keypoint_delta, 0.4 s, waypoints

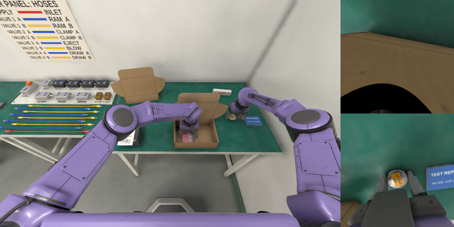R 402 686 509, 0 100 8, 100 0 0, 56. L 100 683 383, 0 100 0, 100 0 -1, 69. Base. Head 0 52. Camera 699, 0 79 62, 100 0 0

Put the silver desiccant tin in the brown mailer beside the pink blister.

R500500500506499500494500501 L500499499 B500500500 E500499
